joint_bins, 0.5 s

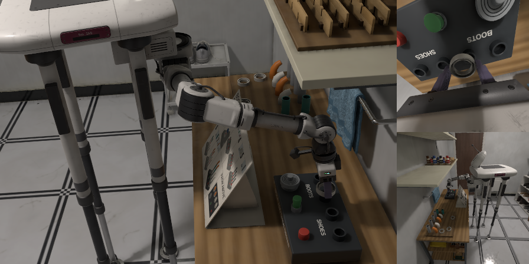R joints 96 102 -107 88 103 -66 5, 603 -469 123, 14 -4 -99, 29 96 1, 57. Torso joints 670. Base. Camera 47 -1393 1091, 15 80 -58, 97 -23 -7

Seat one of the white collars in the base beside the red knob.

108 109 129 35 140 110 58 110 129 128 128 128
